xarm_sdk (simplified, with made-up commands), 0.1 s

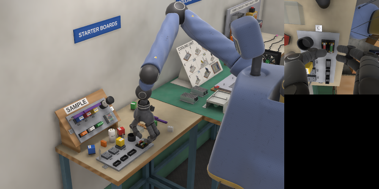R 522 132 56, 0 0 -100, -100 7 0, 26, tips 0 -25 158, 15 23 160, -15 23 160. Camera -343 1392 1069, 51 -74 -45, -83 -56 -1
arm.set_servo_cartesian([522.0, 131.9, 56.1, -179.9, 0.2, -94.1])
arm.set_gripper_position(144)
arm.move_thumb(0.0, -25.1, 158.3)
arm.move_index(15.2, 23.0, 159.8)
arm.move_middle(-15.2, 23.5, 159.8)

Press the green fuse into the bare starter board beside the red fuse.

arm.set_servo_cartesian([522.9, 134.6, 56.0, -179.8, 0.8, -94.1])
arm.set_gripper_position(134)
arm.move_thumb(0.0, -22.1, 158.3)
arm.move_index(15.2, 20.5, 159.7)
arm.move_middle(-15.2, 21.1, 159.9)
